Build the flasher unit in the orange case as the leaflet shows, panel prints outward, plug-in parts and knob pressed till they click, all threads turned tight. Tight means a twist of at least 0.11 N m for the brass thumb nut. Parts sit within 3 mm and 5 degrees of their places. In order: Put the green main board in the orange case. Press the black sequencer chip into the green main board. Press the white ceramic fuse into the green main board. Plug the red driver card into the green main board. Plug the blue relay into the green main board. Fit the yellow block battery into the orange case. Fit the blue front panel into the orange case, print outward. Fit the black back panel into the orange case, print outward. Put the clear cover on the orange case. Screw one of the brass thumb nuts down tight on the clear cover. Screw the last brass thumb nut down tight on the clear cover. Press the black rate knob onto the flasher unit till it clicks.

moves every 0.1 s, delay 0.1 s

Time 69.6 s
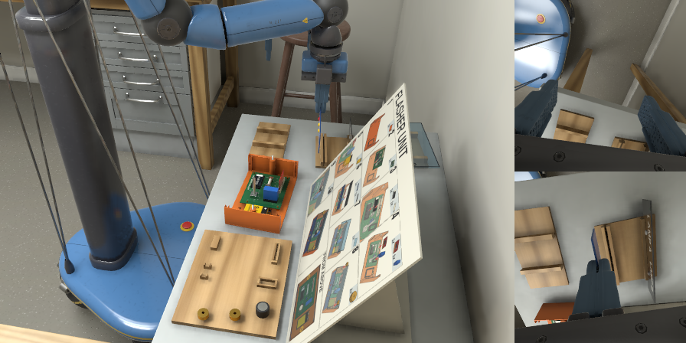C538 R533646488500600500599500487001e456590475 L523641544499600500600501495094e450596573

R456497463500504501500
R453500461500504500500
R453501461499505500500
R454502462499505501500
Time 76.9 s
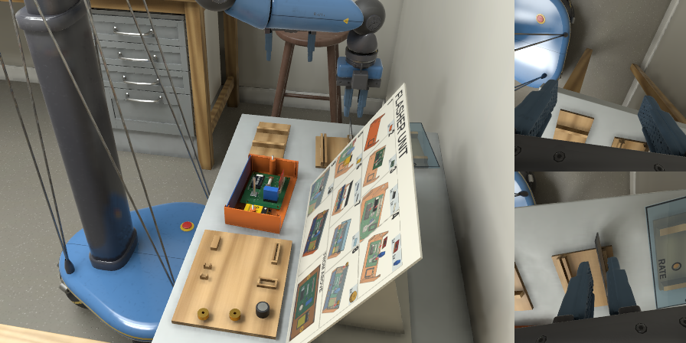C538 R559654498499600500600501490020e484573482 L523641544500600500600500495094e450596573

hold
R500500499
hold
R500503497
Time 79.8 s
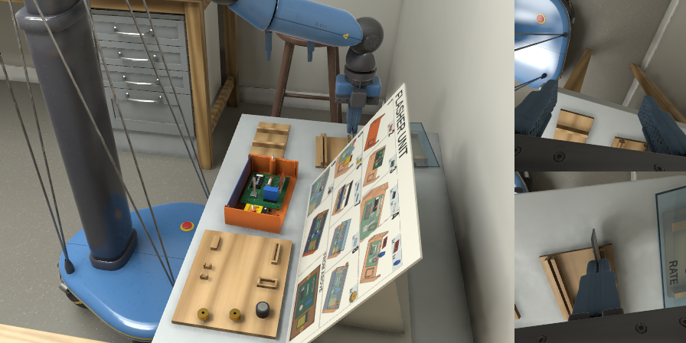C538 R559660494500600500600500490001e485572481 L523641544500600500600500495094e450596573

R497468497500496500500
R491470493500490500500
R484477487500481500500
R476486480500473500500
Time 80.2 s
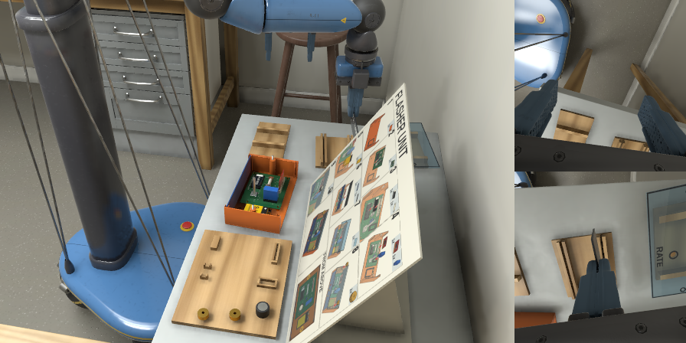C538 R555647491500600500600500507001e476580478 L523641544500600500600500495094e450596573

R470493475500465500500
R466498472500460501500
R465500471500459501500
R466501471500459500500
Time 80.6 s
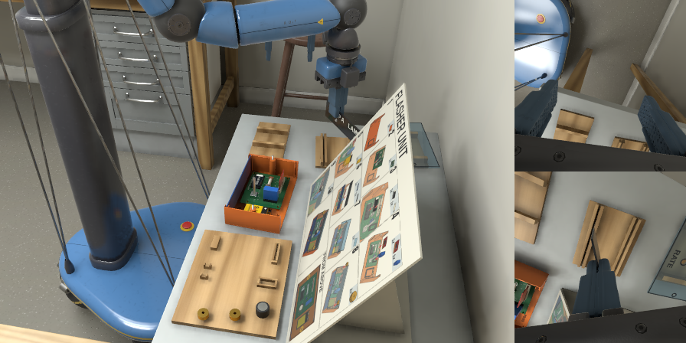C538 R542646481500600500584500554001e461589473 L523641544500600500600500495094e450596573

R466501472500459500500
R467500472499459500500
R470500471499459500500
R476500469499459501500
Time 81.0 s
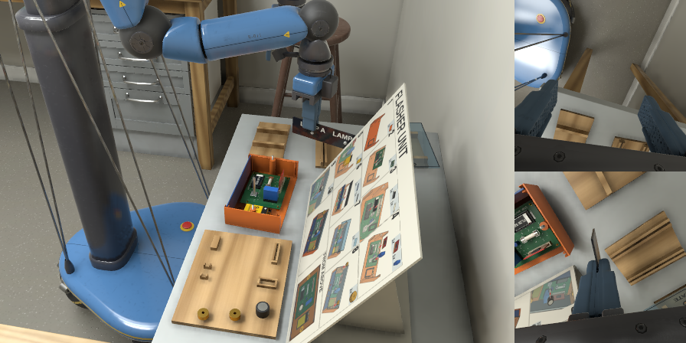C538 R528646468501600500536499593001e446593469 L523641544500600500600500495094e450596573

R483500468500459501500
R488500467500459500500
R491500467500459500500
R493500467499458500500
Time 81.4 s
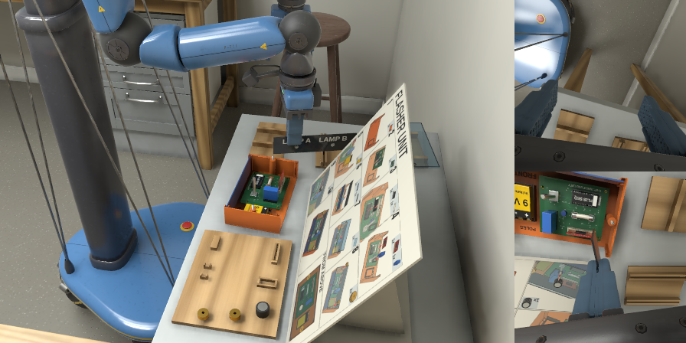C538 R520646452500600501467499594001e442594466 L523641544500600500600500495094e450596573

R494500467499458500500
R494500467499459500500
R494500467500460500500
R494502470500464500500
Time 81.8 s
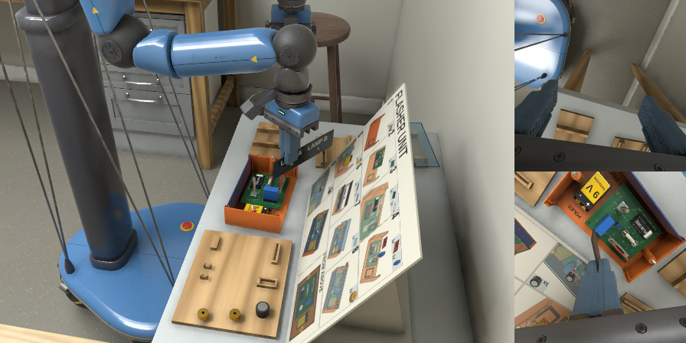C538 R517646437500600501418500557001e442594464 L523641544500600500600500495094e450596573

R495504476500470500500
R497505483499479500500
R498505491499488499500
R499503496500494499500
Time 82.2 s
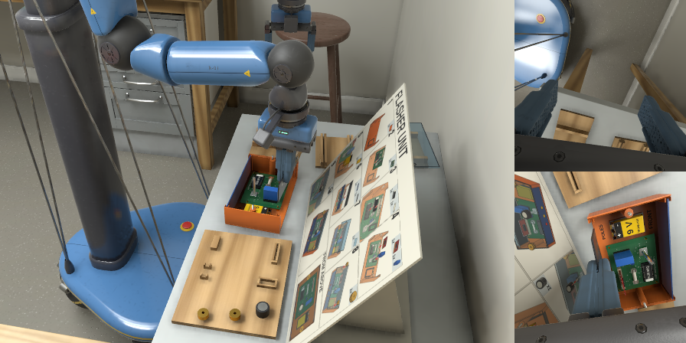C538 R516648429500600500404500528001e443594462 L523641544500600500600500495094e450596573

R500501499500498500500
hold
hold
hold
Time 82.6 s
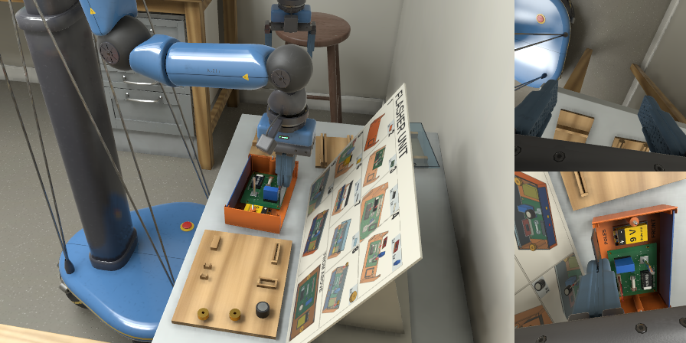C538 R516649429500600500403500525001e443594462 L523641544500600500600500495094e450596573

R499502500
R499505500
R499509500500501500500
R499510501
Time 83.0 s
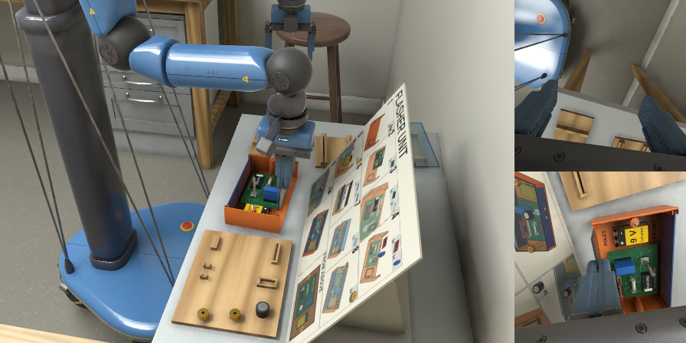C538 R515651429500600500403500526001e443594462 L523641544500600500600500495094e450596573

R499507501
R500504500
hold
hold
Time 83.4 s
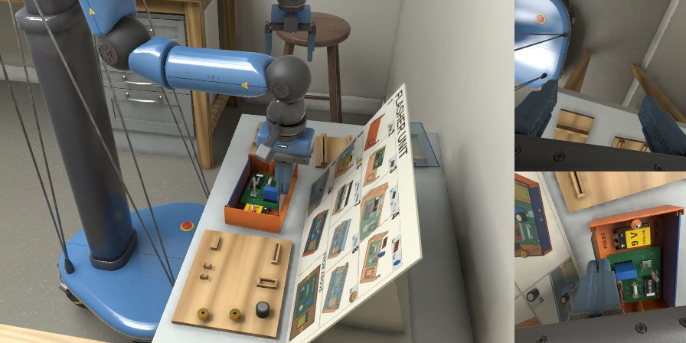C538 R515653429500600500403500526001e442594462 L523641544500600500600500495094e450596573

hold
R500500500
R500502500
R500504500
R500504500
R500505500
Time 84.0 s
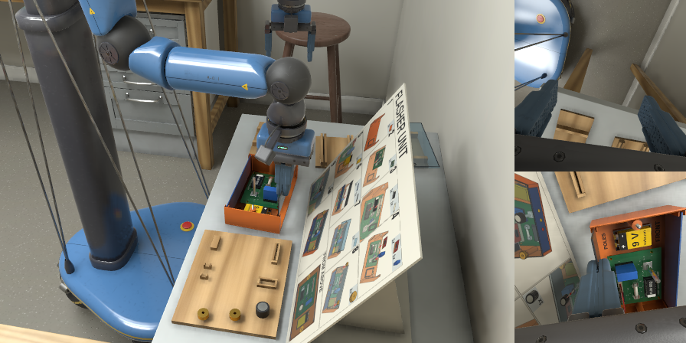C538 R515655429500600500403500526001e442594462 L523641544500600500600500495094e450596573

R500505500
R500505500
R500505500
R500505500
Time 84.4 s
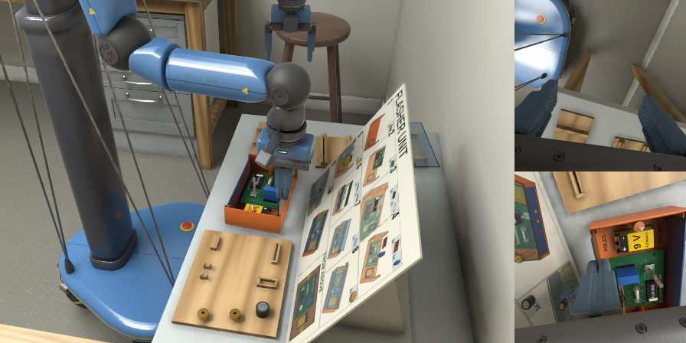C538 R515657429500600500403500526001e443594462 L523641544500600500600500495094e450596573

R500504500
R500504500
R500505500
R500505500
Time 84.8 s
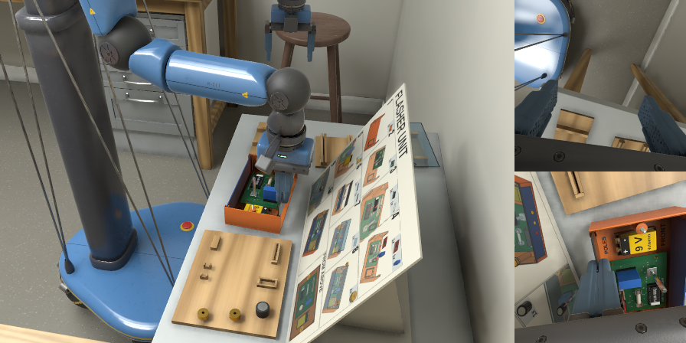C538 R515660429500600500403500526001e443594462 L523641544500600500600500495094e450596573

R500505500
R500505500
R500505500
R500504500
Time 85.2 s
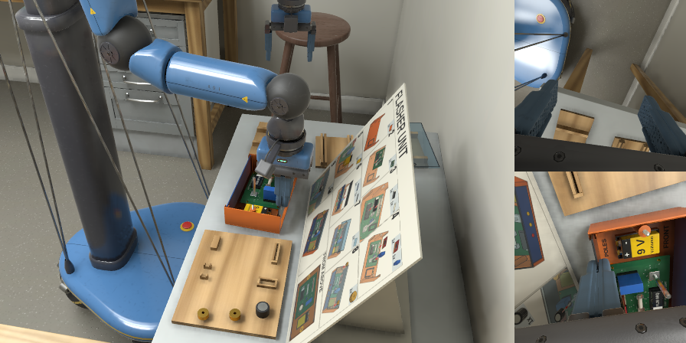C538 R515662429500600500403500526001e443594462 L523641544500600500600500495094e450596573

R500504500
R500504500
R500504500
R500503500
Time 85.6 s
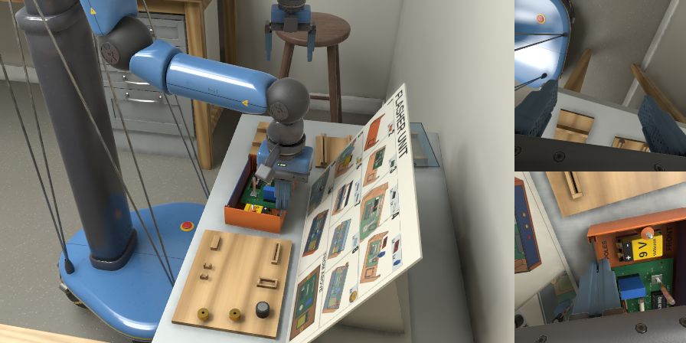C538 R515664429500600500403500526001e443594461 L523641544500600500600500495094e450596573

R500503500
hold
hold
hold
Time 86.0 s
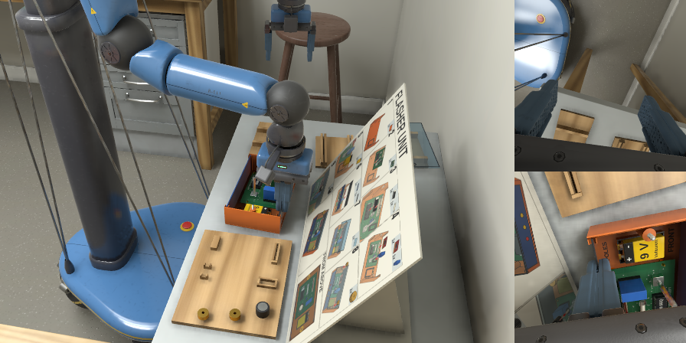C538 R515664429500600500403500526001e443594461 L523641544500600500600500495094e450596573

R500500500500500500512
hold
hold
hold
L501499499500500500460
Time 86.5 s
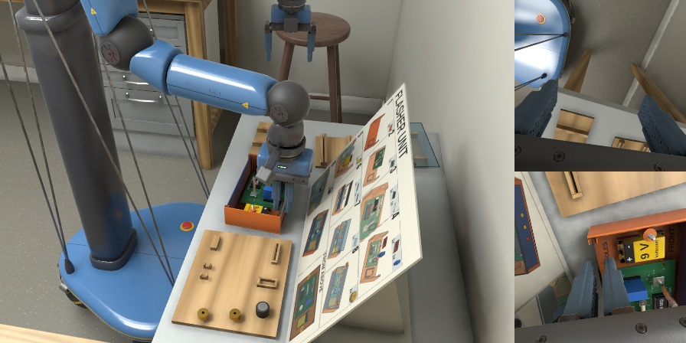C538 R515665429500600500403500526013e443594461 L523641544500600500600500495094e450596573

R499497500 L506496498500500500460
R500493500 L513493495500501500460
R501485501500501500500 L524487491
R503476504500502500540 L535481487499502501460
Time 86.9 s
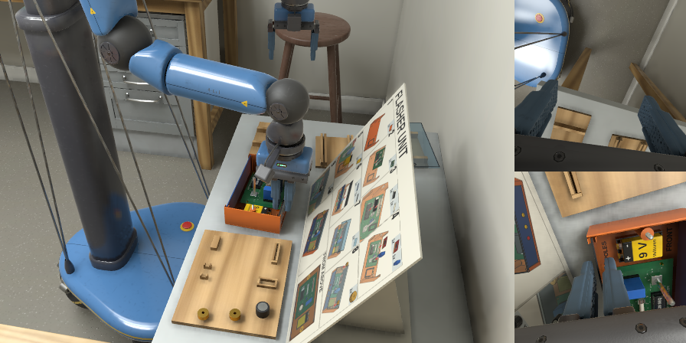C538 R515662429500600500403500526013e443594462 L527639542499600500600501494083e457595571

R507467510500506500540 L544475483499503501471
R512462518501510499540 L549472481499503500500
R519459527501514499540 L552471481498503500500
R524459534501517499540 L551470481498503500500
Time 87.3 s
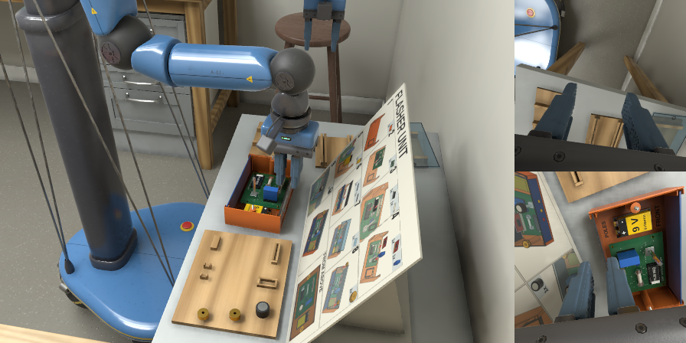C538 R521645437502600501408501540040e445594463 L550626534498600498599502490047e479588562

R528460538502517498540 L549468480499503500500
R530461540502516498540 L547466479498503500500
R532462539502516498539 L544462479498504499500
R535463537502517498500 L541460479498504499500
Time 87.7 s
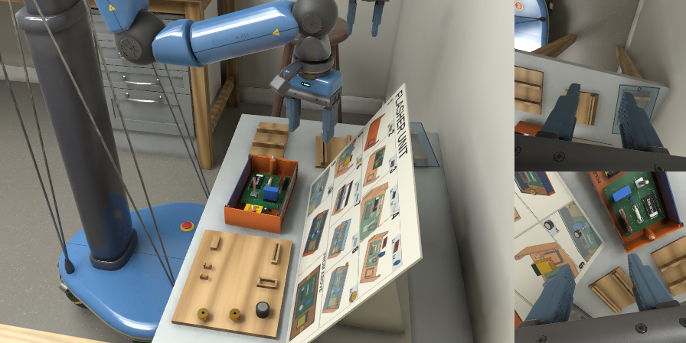C538 R532629452505600502420503560077e455591465 L569613526498600496599502485047e500573554

R538466534502520499500 L535463480498504500500
R542468531503524500500 L530468483498503500500
R547469525503527500500 L521477488499502499500
R550470519503528500500 L513486493
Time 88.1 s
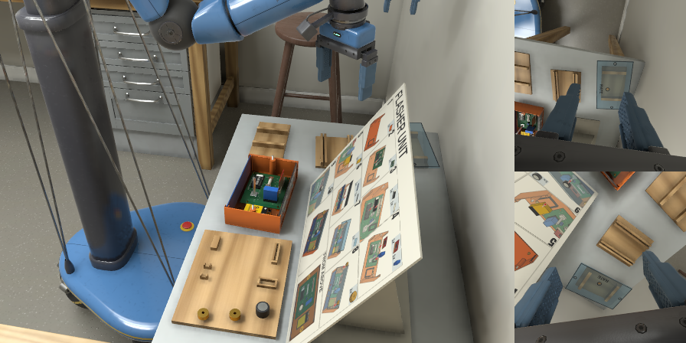C538 R553613467507600503448501586094e474582468 L585597517497600494598501480047e514558549

R551470512504529500500 L506493497499501500500
R551469506504529500500
R547471501503527500500
R540476498503523500500
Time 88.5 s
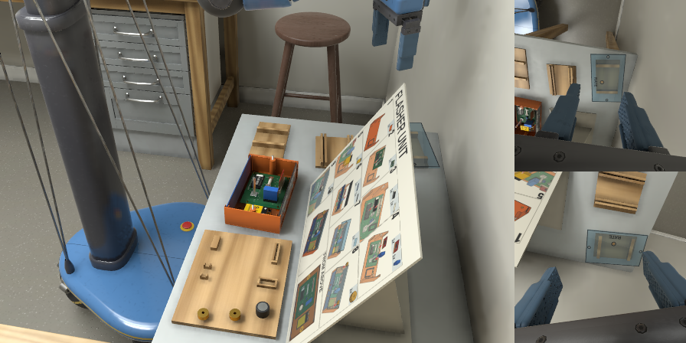C538 R575600471507600505489496599094e494564469 L586596516497600493598501479047e515555548

R529483497503516500500
R518489497502510500500
R508495498500505499500
hold
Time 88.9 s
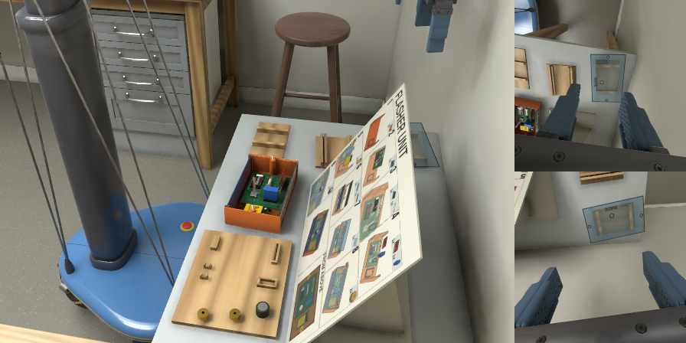C538 R584594470508600506507494600094e502554468 L586596516497600493598501479047e515555548

hold
hold
hold
R500503500 L500503500
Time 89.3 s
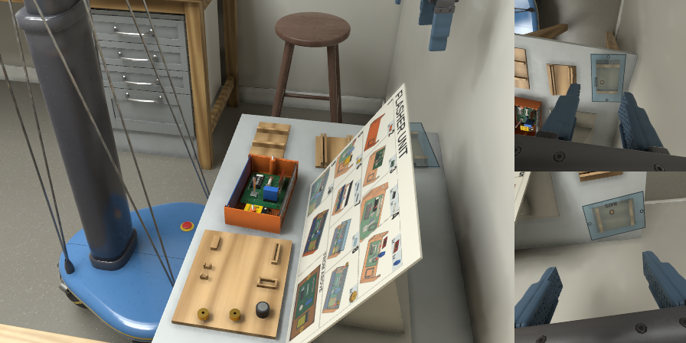C538 R584594470508599506507494600094e501555468 L586596516497600493598501479047e515555548

R500507500e500507500 L500507500e500508500
R499512500e500514500 L500512500e500515500
R500517500e500518499 L500517500e500519500
R500521500e500519499 L500521500e499520500
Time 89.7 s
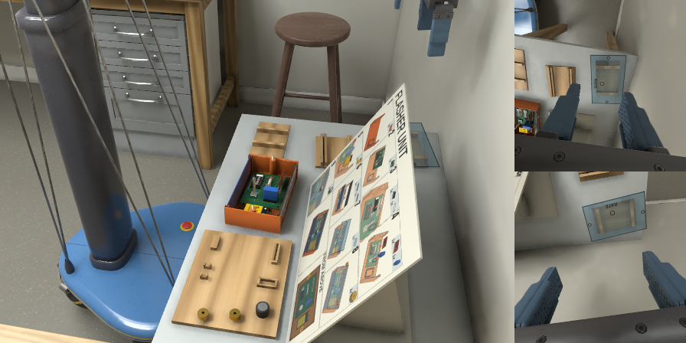C538 R584600470508599506507494600094e501560468 L586601516498600493598501479047e515561548

R500525500e499521500 L500525500e499521500
R500524500e499521500 L500524500e499522500
R499521500e500521500 L499520500e499522500
R499519500e500520500 L499519500e500521500
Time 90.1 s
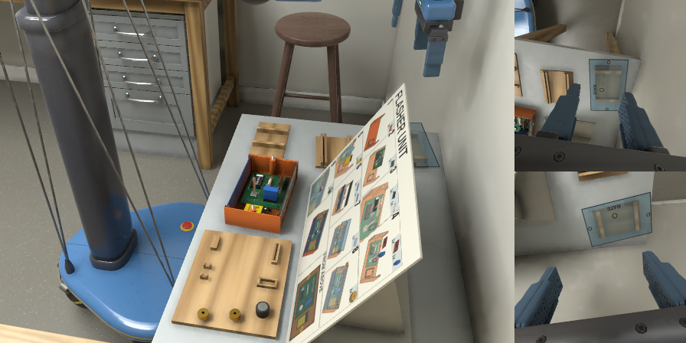C538 R584610470508600506507494600094e501569468 L586611516497600493598501479047e515570549

R500519500e500519500 L499519500e500520500
R500520500e500519500 L500520500e500520500
R500519500e500520500 L500519500e500520500
R499519500e500520500 L500519500e500521500
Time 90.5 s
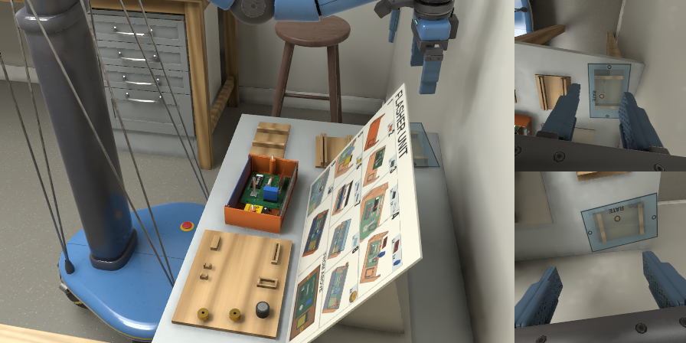C538 R584620470508599506507494600094e501578468 L586621516497600493598501479047e515579548

R500518500e500520500 L500518500e500520500
R500519500e500520500 L500519500e500520500
R499520500e500520500 L500520500e500521500
R499521500e500520500 L499520501e499521500
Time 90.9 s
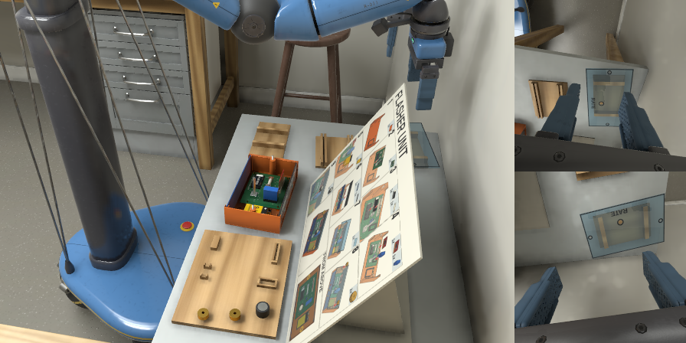C538 R584628470508599506507494600094e501587468 L586630516497600493598501479047e515588548

R500520500e500519500 L499520501e499520500
R500519500e500519500 L500519500e500519500
R500519500e500519500 L500519500e500520499
R499518500e500520500 L500518500e500520500
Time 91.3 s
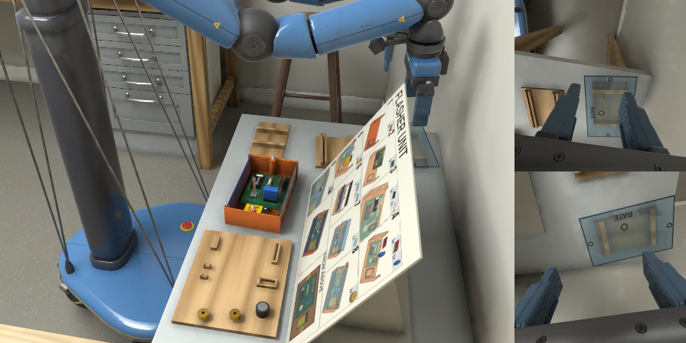C538 R584638470508599506507494600094e501596468 L586639516497600493598501479047e515597549

R499518500e500520500 L500519500e500520500
R500519500e500519500 L500519500e500520500
R500518500e501519500 L499517500e500520499
R500514500e501518500 L499513500e501519499
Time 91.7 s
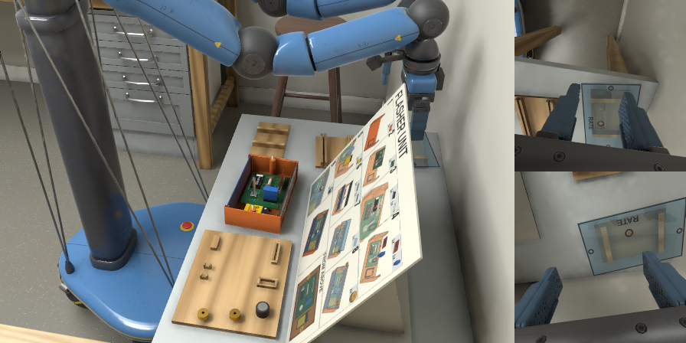C538 R584645470508599506507494600094e501605468 L586646516497600493598501479047e515606549

R500508500e501512500 L500508500e501513499
L500503500
hold
hold
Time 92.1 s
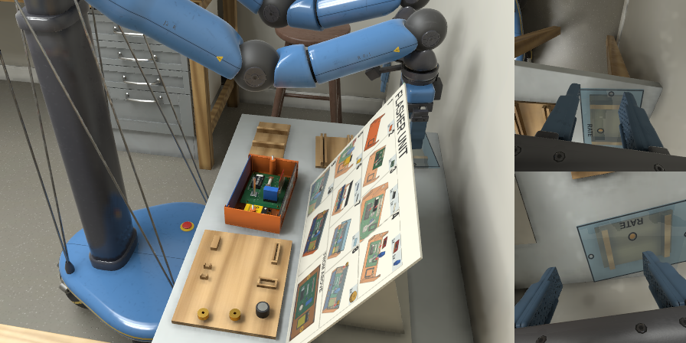C538 R584648470508599506507494600094e502608468 L586649516497600493598501479047e515609548

hold
hold
R504505503502499499500 L504505499502496499500
R508510506503499497500 L508509498503492499500
